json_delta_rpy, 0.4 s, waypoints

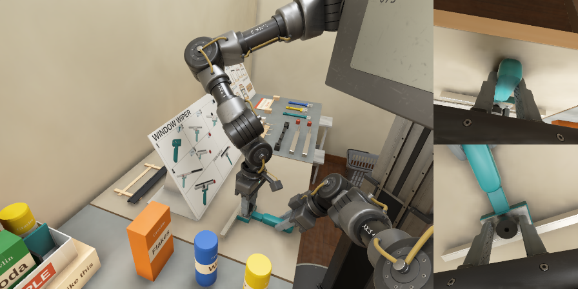R 331 -156 35, 0 1 -100, 82 57 0, 38. L 260 -76 18, 38 -42 -82, 75 67 0, 25. Base. Camera 630 346 594, -30 -81 -51, -94 34 2

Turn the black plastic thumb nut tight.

{"right": {"position": {"x": 0.7, "y": 0.3, "z": 0.5}, "rotation": {"roll": -0.2, "pitch": -0.3, "yaw": 30.9}}, "left": {"position": {"x": -0.1, "y": 0.1, "z": 0.0}, "rotation": {"roll": 0.0, "pitch": -0.1, "yaw": 0.0}, "grip": 0.01}}
